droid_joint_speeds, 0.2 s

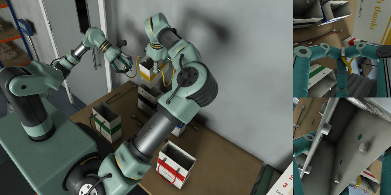R joints 134 15 -107 83 -89 82 -47, 562 1 1341, 42 21 -88, 2 -98 -22, 67, tips 0 -49 146, 34 20 146, -29 22 145. L joints 68 44 -32 99 -111 102 -52, 544 163 1237, 24 -76 -60, 21 -56 80, 6, tips 0 14 132, 9 -6 133, -7 -5 132. Torso joints 454. Base. Camera -44 -408 1801, 59 44 -68, 64 -76 6

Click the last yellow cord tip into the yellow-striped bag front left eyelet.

[0.00, 0.00, 0.00, 0.00, 0.00, 0.00, 0.01, 0.63, 0.000, 0.000, 0.000, 0.000, 0.000, 0.000, 0.000, 0.000, 0.000, 0.28, -0.12, 0.07, -0.46, 0.43, -0.08, -1.45, 1.00, 0.000, 0.020, 0.015, 0.020, -0.010, 0.025, -0.020, -0.015, 0.030, 0.000, 0.000, 0.000, 0.00]
